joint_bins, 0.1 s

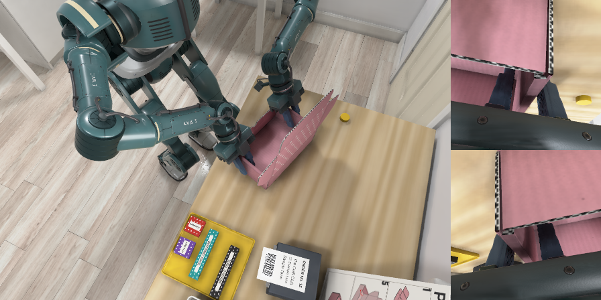R joints 98 32 -122 113 51 -61 98, 491 -124 39, 51 -1 -86, 2 100 0, 26. L joints 72 34 -90 109 43 -79 78, 497 99 39, 49 -1 -87, 3 100 1, 26. Torso joints 299. Base. Camera 722 -426 865, -34 32 -88, 74 67 -4

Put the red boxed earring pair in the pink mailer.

128 128 128 128 128 128 128 60 128 128 128 128 128 128 128 60 128 128 128 128
